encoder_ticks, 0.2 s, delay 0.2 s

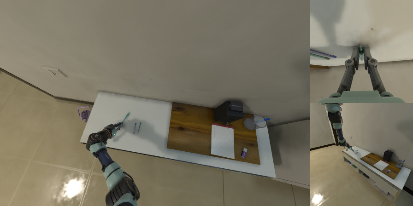R joints -54 15 60 -40 -69 -92, 374 280 19, 58 -22 -79, 35 94 0, 10. Torso joints 47. Base. Camera 255 9 865, 36 6 -93, 16 -99 0
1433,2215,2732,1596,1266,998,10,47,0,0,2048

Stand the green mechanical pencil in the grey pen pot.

1464,2137,3002,1633,1135,886,0,47,0,0,2048
